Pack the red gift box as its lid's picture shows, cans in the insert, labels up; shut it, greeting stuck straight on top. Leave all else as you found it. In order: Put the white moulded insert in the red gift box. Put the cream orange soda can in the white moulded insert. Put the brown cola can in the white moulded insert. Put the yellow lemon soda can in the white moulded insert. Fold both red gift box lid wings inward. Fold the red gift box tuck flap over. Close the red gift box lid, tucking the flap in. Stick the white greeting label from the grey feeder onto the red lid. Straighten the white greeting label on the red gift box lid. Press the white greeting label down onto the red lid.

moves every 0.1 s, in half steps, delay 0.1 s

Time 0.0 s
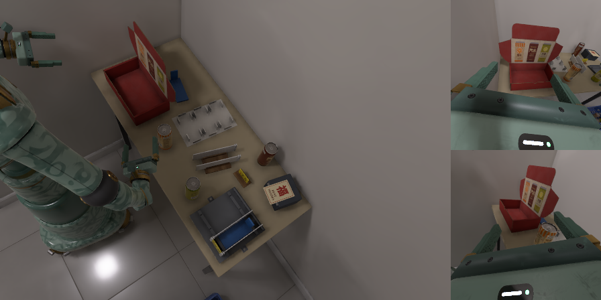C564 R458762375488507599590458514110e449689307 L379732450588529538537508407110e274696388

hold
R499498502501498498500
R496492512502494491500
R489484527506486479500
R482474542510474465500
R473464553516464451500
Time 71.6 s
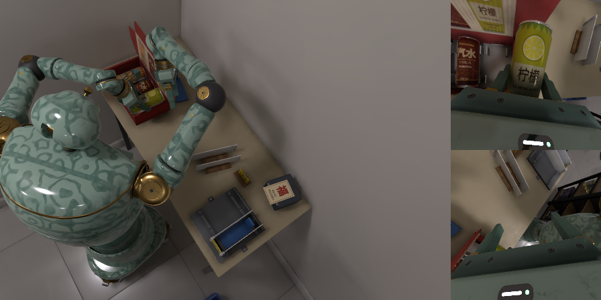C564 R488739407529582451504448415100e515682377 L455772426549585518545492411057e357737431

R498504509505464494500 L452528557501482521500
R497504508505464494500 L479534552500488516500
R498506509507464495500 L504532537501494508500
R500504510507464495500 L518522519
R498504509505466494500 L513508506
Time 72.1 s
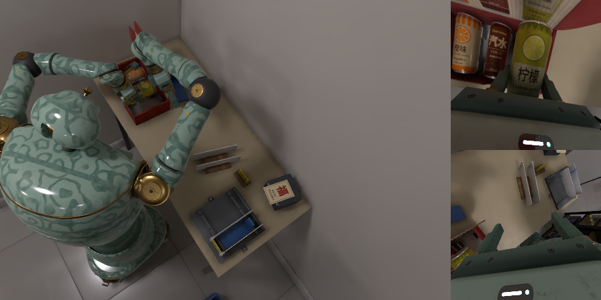C564 R488741410547583469531452418100e511679377 L448780439534591523557500418057e358737431

R495504509505466494500 L504500498500500500500
R494504511507464495500
R496504512507464495500
R497502510507464495500
R495502509507464495500
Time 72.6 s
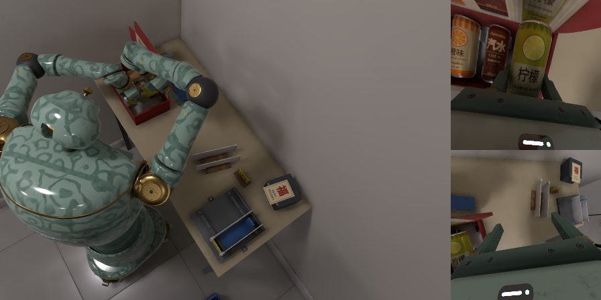C564 R487742413558581492554454430100e510677376 L449781439533591523557500418057e358737431

R494504511507464495500 L498496499
R494504511505464494500
R494504511505464494500
R494502511507466495500
R494502511507466495500
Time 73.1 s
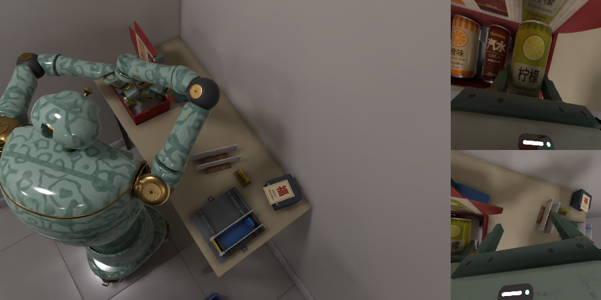C564 R485744417561577517573454449100e511676375 L449781439533591523556500417057e358737431

R493502509505470494500
R495502506504478495500
R496500505502486497500
R497500500500492500500
hold
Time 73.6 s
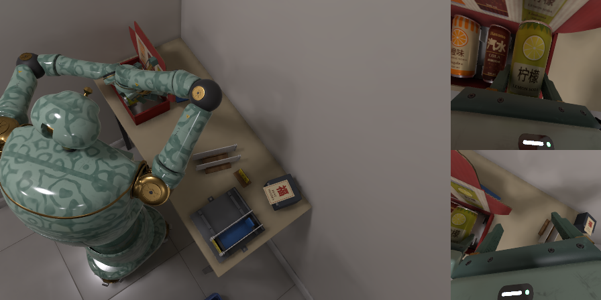C564 R484744419559574533580452464100e512676374 L449781439533591523556500417057e358737431

hold
hold
R501498498
L500494497
hold
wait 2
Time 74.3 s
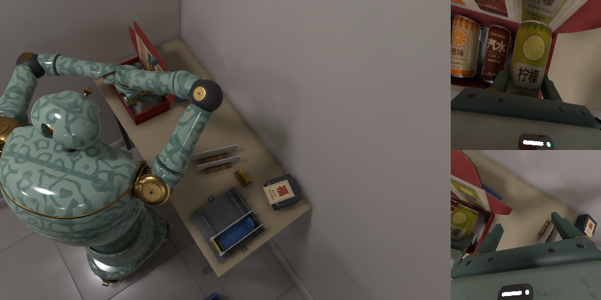C564 R484744419558575533581453465100e513676373 L449781439533591523556500417057e358737431

L508506503498500503500
L514516508495502506500
L518530509494504511500
L518540509493502512500
L511546506494502511500
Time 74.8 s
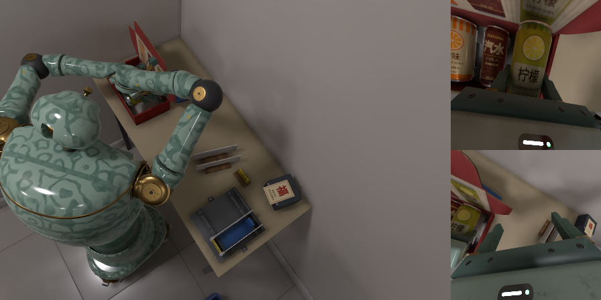C564 R484744419558575533581453465100e513676373 L452786441528594518555500416057e365738431

L502548501496500505500
L497552498498500503500
L497550498496500505500
L500540497
L501526498500500503500
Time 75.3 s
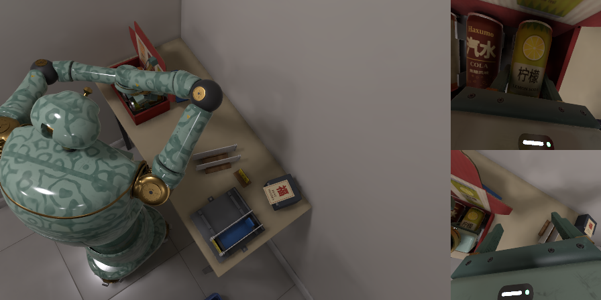C564 R484744419558575533581453465100e513676373 L453801442522597514555499416057e368744429

L501514498
L504502498
L508498499
L510498500
L506500499501502496500
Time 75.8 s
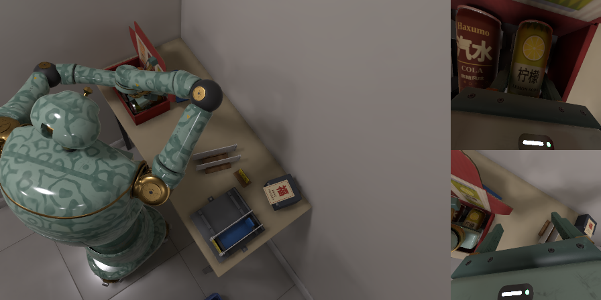C564 R484744419558575533581453465100e513676373 L454804443521597515556500417057e370745429

L503502500505502491500
L501504498506502489500
L501504498509502489500
L500504497507500491500
L501502496505500491500
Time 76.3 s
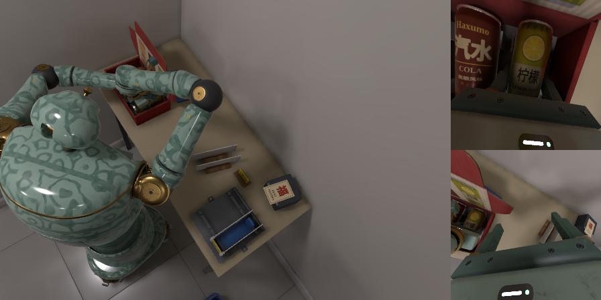C564 R484744419558575533581453465100e513676373 L454805443529594520555500417057e365749428

hold
L500498497501502498500
hold
hold
L500498497501502498510
L500498497501502498508
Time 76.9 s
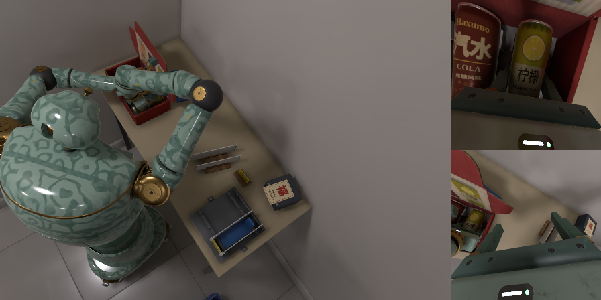C564 R484744419558575533581453465100e513676373 L454806443532592521556500417057e364750428

hold
hold
hold
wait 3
L500502500
hold
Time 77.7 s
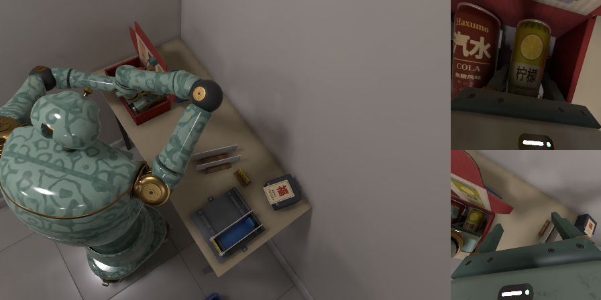C564 R484744419558575533581453465100e513676373 L454806442533592521555500416065e364750428

L500500500
hold
hold
L497482498
L495462496
L494442495
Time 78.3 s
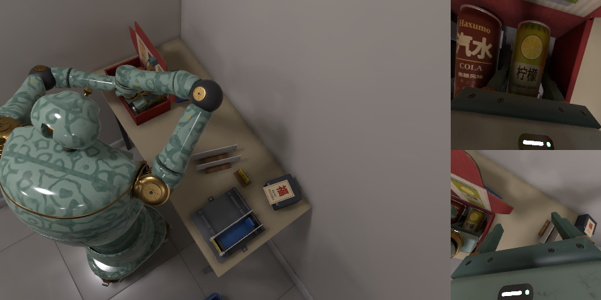C564 R484744419558575533581453465100e513676373 L454802442533592522555500416065e363748428

R497500500 L491428495
R493500509 L488420506502504501500
R485498522 L483420518507508501500
R475498534 L478428544513514500500
R468500546 L472434567517518501500
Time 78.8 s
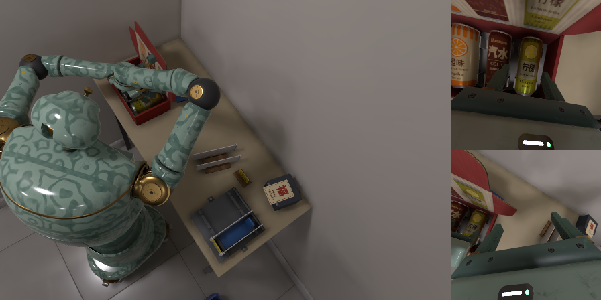C564 R481744423558575532581452465100e509677376 L450782446534591525550505413065e359736431

R464500551 L470440579518522499500
R467500548503500500500 L470442579521524499500
R474498536 L470442579521524499500
R483498525 L472440580521522499500
R490498513500500500500 L472440580521522499500
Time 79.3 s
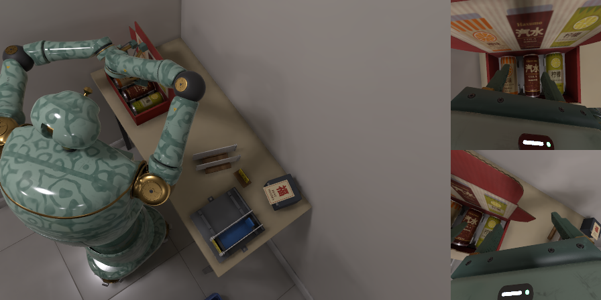C564 R473744435559574533580453464100e499679382 L442766468540585533531522407065e350727431

L470440579523522500500
L470440579524524499500
L472440577522524497500
L474448571520520498500
R501500498 L477452564518518499500
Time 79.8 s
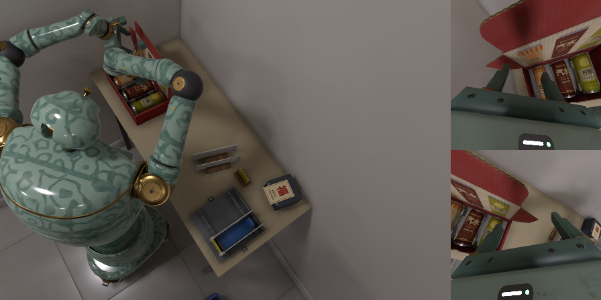C564 R473744435559574533580452464100e499679382 L434750489549577541511540409065e346722430

L483462548514514501500
L488474531510510500500
L493486515
hold
hold
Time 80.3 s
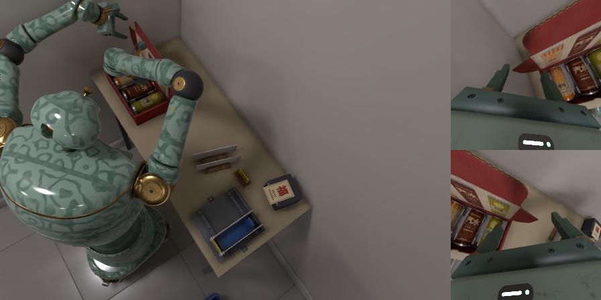C564 R473744435559574533580452464100e499679382 L431744497552574542504547412065e347721430

hold
hold
R513512506500500500475 L511512509500500500509
R527530514 L525526520
R539548518500498500500e533536513 L536542529502498501500
R542556521502498501500 L538552530
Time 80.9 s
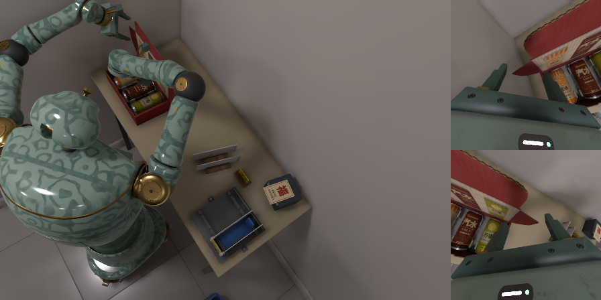C564 R478751438558574533580452465075e503684384 L435750501551574543504547412074e353723431

R529554515503500502500 L525550520498496499500
R512546507503502502500 L514544508498494496500
R503532502508508503500 L504530501495490493500
R499518502511514506500 L502518497491486493500
R497506500515518510500 L501504496487482490500
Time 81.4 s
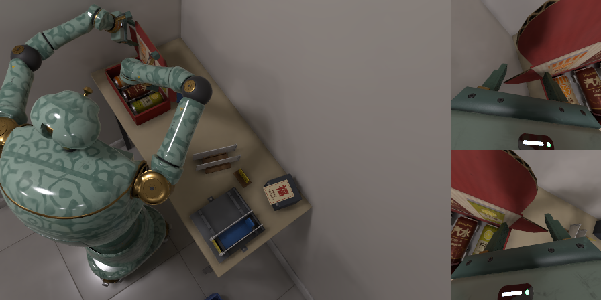C564 R482761440558574534580456459075e506691387 L439760504551574543511544411074e358728431

R493498499520520511500 L499498492483480486500
R491492498521522512500 L496492492481478485500
R488490498522524515500 L497490490480476484500
R490488500523524516500 L499490492480476484500
R488488498524524514500 L497488490478476483500
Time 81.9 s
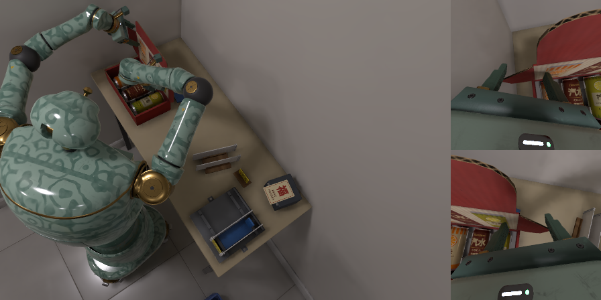C564 R480760440556575536572477435076e508693387 L438758502553574541536524410075e356729431

R487488497523524513500 L497488488478474483500
R486490499522522515500 L497488488480474484500
R486490499522524517500 L499490489478474485500
R486490499522524517500 L500490487478476485500
R484490500523524516500 L498490486478476485500
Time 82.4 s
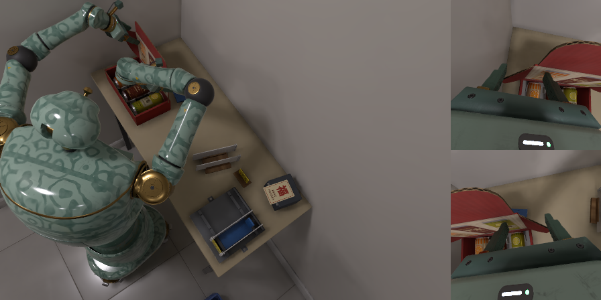C564 R477757440554575539557502418075e508694388 L437756499555574537557499418075e353729431

R482490501522522515500 L498490483478476485500
R480492502519518515500 L499492479480480487500
R479492507517514514500 L502492476482484488500
R478492511514510511500e489500504 L504494473483490489500
R475494516513506510500e485494503 L507496469483494492500
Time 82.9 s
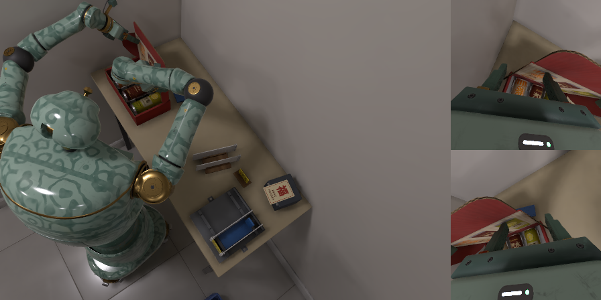C564 R472755442551575543542522412076e507695389 L437754494558574533568478430075e350731430

R475494518511502509500e486498504 L509496469487498494500
R479496519509500507500e491504505 L514496473491500495500
R482496519509498507500 L514496476491502495500
R484498520507496508500 L516496474491504495500
R485498519505496507500 L516498477492506497500
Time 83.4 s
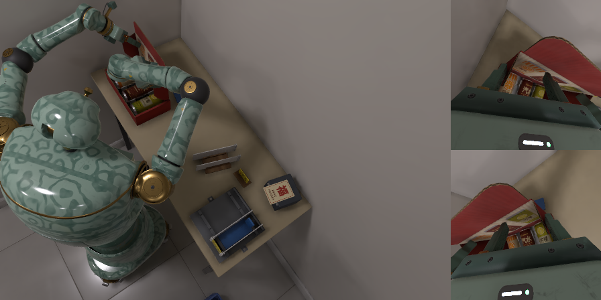C564 R467754447545575549540532414076e505696390 L440753487562574526567468433075e350732430

R488498516505496504500 L512498482494504498500
R492496507503496502500 L506496489
R498496499502498501500 L501496498
R507492488497502498500 L494492508504500501500
R512488479495502493500 L485486516509498502500
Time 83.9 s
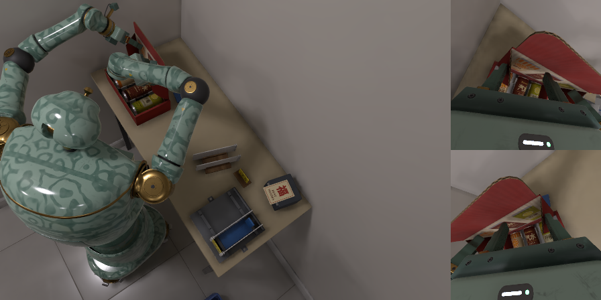C564 R466754448544575550541533415075e505696390 L441752486562574524566467433075e350731431

R510472477492498491500 L482472516512502504500
R506456479490494490500 L488456511513506506500
R505448471495494496500 L502442494516506505500
R505452455502492504500 L516432477519508505500
R506458444506490512500 L528428458519508505500
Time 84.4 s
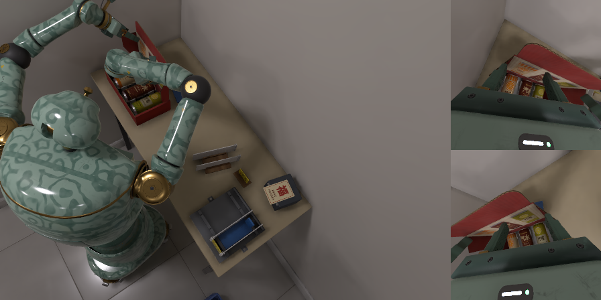C564 R467743440544575550547528416075e508688385 L440740486560573532564479426074e350724431

R509462438509486517500 L540428447520508503500
R518466442512486517500 L550430450522508502500
R529470451510486516500 L558434459522508502500
R531476461509488515500 L559444471520508503500
R526482470506492512500 L552456480516506502500
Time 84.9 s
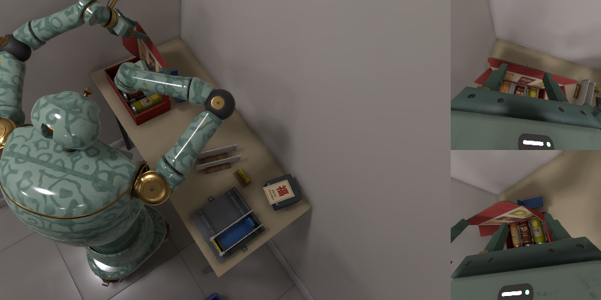C564 R473734427525575561551543426075e527688372 L454722475561568541559497419074e357713431

R514490483502496507500 L529474490
R502496494 L507492498503502500500
hold
L497500500500500500500
R501500498500500500525 L503500500500500500525
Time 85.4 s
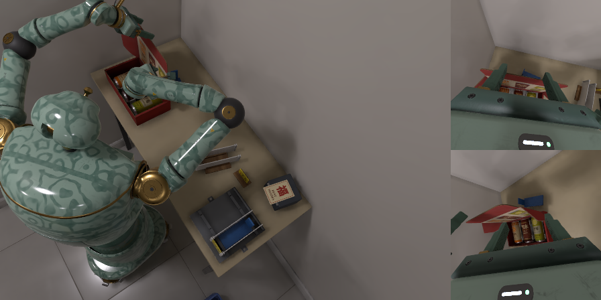C564 R474733425522575563551546427075e531689369 L457719474561567543557500418074e360711431

L517512508
L528526517
L525538517
L514542508
L498542499e495534503
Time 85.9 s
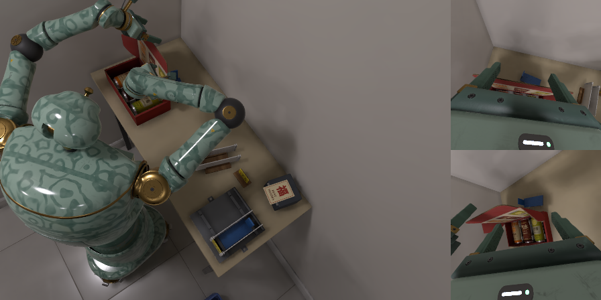C564 R475733424522575563551546427100e531689369 L462727477561567543557500418099e364715431

L487540490
L475532483
L466524475
L454520468
L443518462
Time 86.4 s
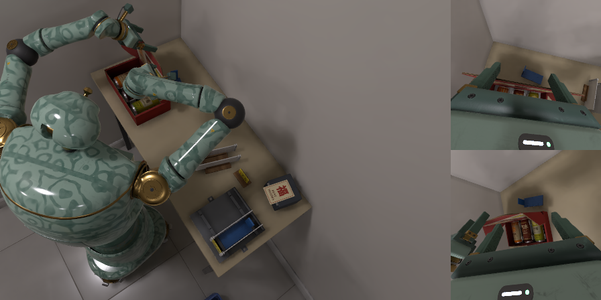C564 R475733424522575563551546427100e531689369 L455734472561566543557500418099e355721431

L440516460
L443516459
L447522463500500500500
L454530468501500498500
L466536475504500495500
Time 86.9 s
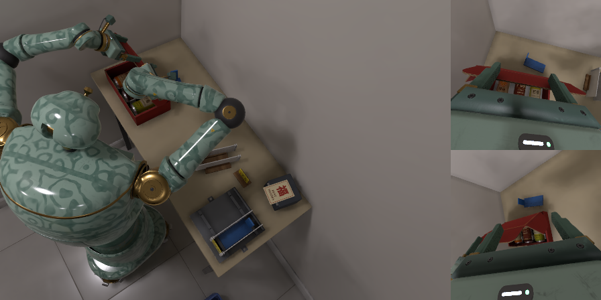C564 R475733424522575563551546427100e531689369 L441739462562565544557501418099e338726428

L475546483502500494500
L484552488502500494500
L491556493502500497500
L497554498502500497500
L503552505504500495500
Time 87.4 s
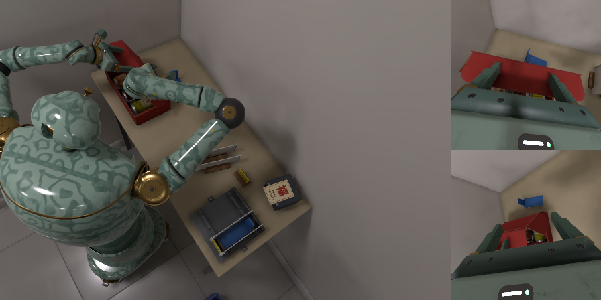C564 R475733424522575563551546427100e531689369 L437751459566559547557500418099e331736424

L514550511504500495500
L520546513502500497500
L513530510
L503508502499500502500
L489484494494500508500
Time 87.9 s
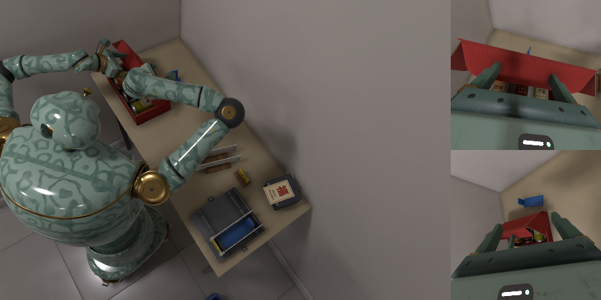C564 R475733424522575563551546427100e531689369 L440758461568556548557500418099e332741423

L482458488491500511500
L486432492492500514500
L497416498489500517500
L505416504486500517500
L508430506488498516500
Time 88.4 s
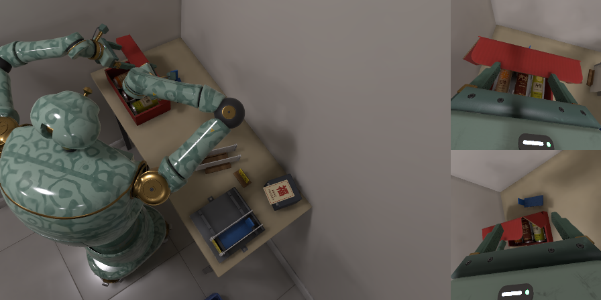C564 R475733424522575563551546427100e531689369 L438741460560568542557500418099e336726427

R496504505502498501500 L504456521486492514500
R493510512502496504500 L500486538484484510500
R489516520504494508500 L498502557482478506500
R487520523505492509500 L494506569481472505500
R486522524507492508500 L491504572482468503500
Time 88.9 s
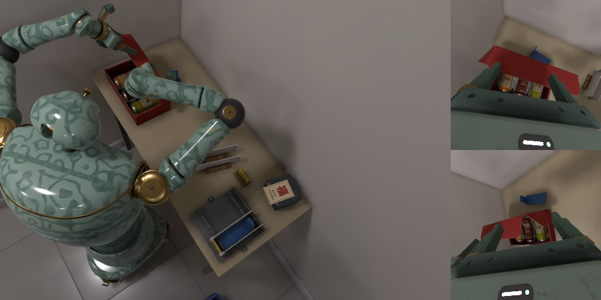C564 R473737428516574565552550431100e532694371 L437736472547580538570493429099e347717430

R486522524507492508500 L490502574483468502500
R484522523505492509500 L489502575482468501500
R487522523505492509500 L490502571484468500500
R489518520504492508500 L491502559487472500500
R492512514503494505500 L494502543493480499500
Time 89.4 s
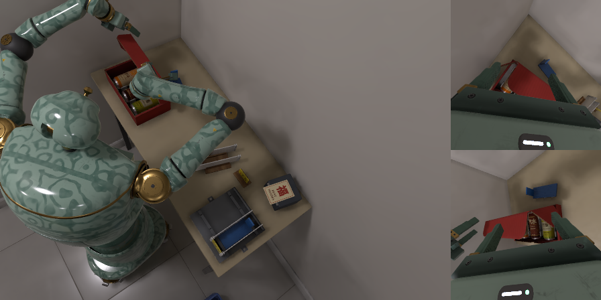C564 R469743435505572569553557437100e534702374 L435737490536586536587483453099e359713431

R495506506 L494500523497488500500
R497502500
hold
hold
R499506502 L502520504
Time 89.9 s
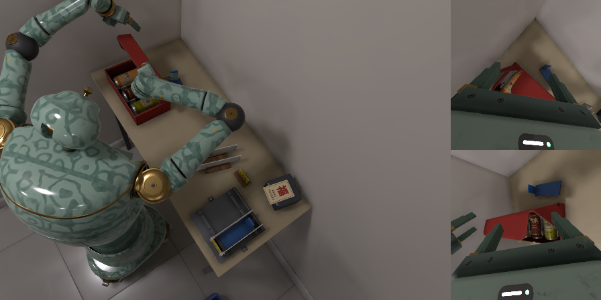C564 R468744436504571570553558438100e534703374 L434737493534587536589483458099e361713431

R496516505 L504542508
R494526508501500498500 L505562509
R491532511 L507572508500498500500
R490530513501500498500 L505564507
R490526513 L503546502498500499500
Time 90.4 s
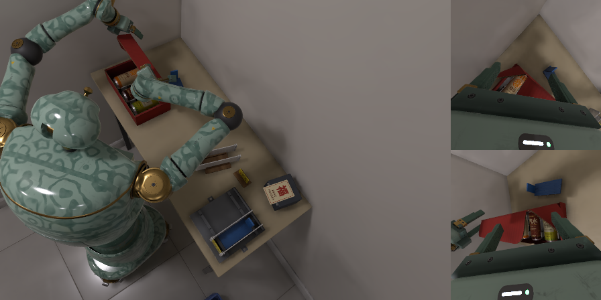C564 R467750438504571570553558438100e532707377 L435753496533587536589483459099e362721432

R484520510502500497500 L501524493494500498500
R477514510504498495500 L499512482491500498500
R468510508504498495500 L500506472487502497500
R464510507504498495500 L499504466483504496500
R459508503505496494500e457480525 L497504462481504495500
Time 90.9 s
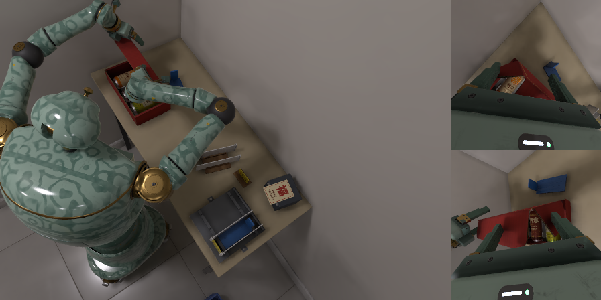C564 R461754441506569572556558440100e527708382 L436757492536589529589478460100e361723432

R460508499505496491500e451466523 L496504461484504495500
R462510493506496489500e452462518 L492504463487504494500
R466514488505494491500e453464514 L487506469491504495500
R465518483504492488500e450468514 L480512474497504495500
R467524481504490485500e443468514 L473522476502502494500
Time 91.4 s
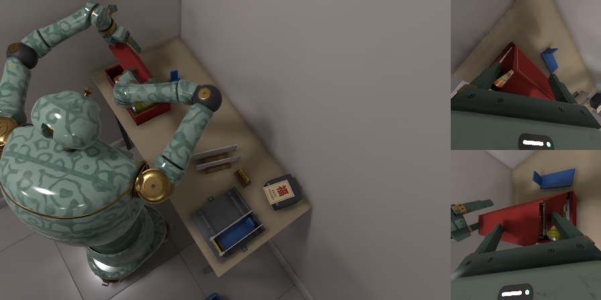C564 R451758439509565576564554446101e512698388 L433759482541589517585468459100e353727431

R468532479504490483500e438470514 L469530478506502492500
R469536481502490481500e432476515 L471532479507502491500
R472538480501490483500e442490515 L475532480509502489500
R475538483498488483500e448504514 L478532483510502487500
R477540484497488482500e458520518 L481534485512502484500
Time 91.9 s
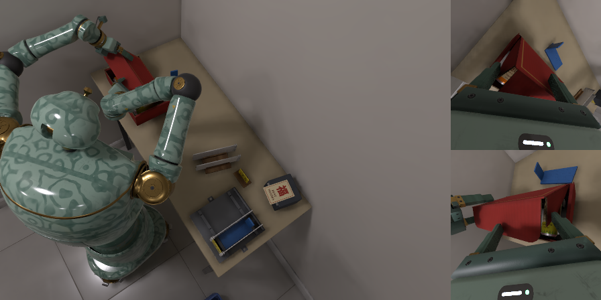C564 R443768433512562578577543454100e495694392 L426768477550583523581464454100e338737427

R478540485497490482500e461522517 L483532486512502482500
R483540489497494485500e456516514 L486532486512502484500
R488534493497496488500e461514510 L489526488513502487500
R495530493499502489500 L493520492509502492500
R500526497497508490500 L497514495508504496500
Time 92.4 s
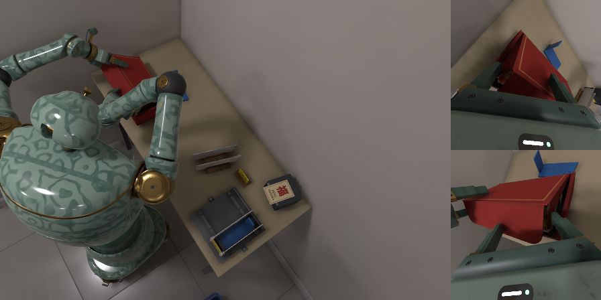C564 R439778431518562577584531456101e484698395 L422775474561572532575458449100e327746419

R502524497493514489500 L498510496507504498500
R505522497492518488500 L498508496507504498500
R505518497492518488500 L498506499507506498500
R505514497493518487500 L500506497508506499500
R506512499496516489500 L500506497508506499500
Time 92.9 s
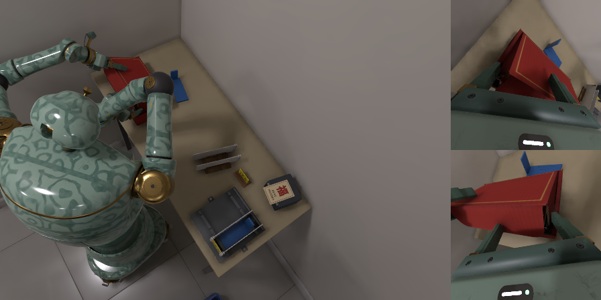C564 R440783430536563569579518442101e475702396 L421777474564569534572461443100e325748417

R506510499497514490500 L500504497508506499500
R506508499499512492500 L500504497507506501500
R504508501501508493500 L498506496507506501500
R503508500501506493500 L498508496509508502500
R501506498501506493500 L497506498510508503500
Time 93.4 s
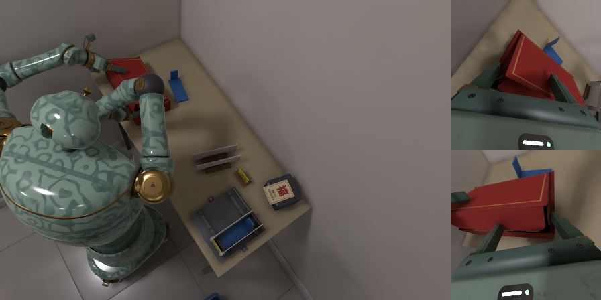C564 R440786430547560565575511435100e468705396 L421778473567566536569465436099e323750416

R500506497 L498506496509508505500
R498504496500502497500 L498506496509508505500
R493498492 L498508499507506508500
R488490486 L496510499505502509500
R484480482 L493512502507496513500
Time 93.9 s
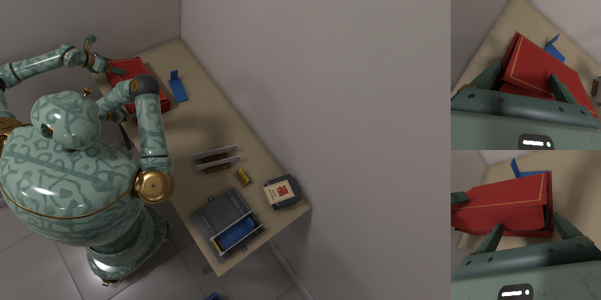C564 R439786428549559564574509434100e464705396 L421778473566565538567472431100e323749415

R483474479 L492514504508494519500
R487470482 L489518507508494519500
R489470488 L490522510506496518500
R492470497 L490528510507504521500
R498470503 L491534511508512522500
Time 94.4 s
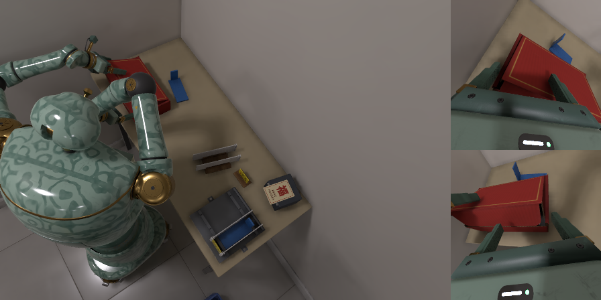C564 R436779423549559564574510434100e463700394 L421778473559568543571482432101e323748417

R501470508 L491542511508516522500
R500470510 L490552510508520525500
R498474512 L487560507507516526500
R500478513 L482568506506512528500
R498510503 L498504506498498499500
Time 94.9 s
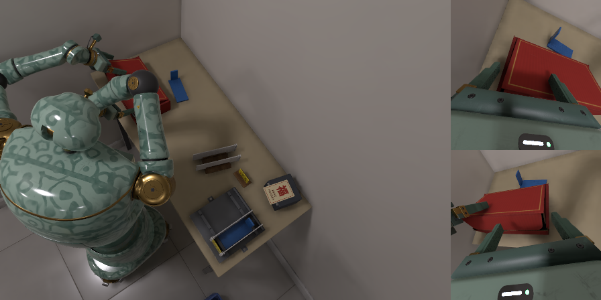C564 R436770424549559564574510434100e465694392 L422777475562569538560490421101e325746418

L496504505
hold
hold
hold
hold
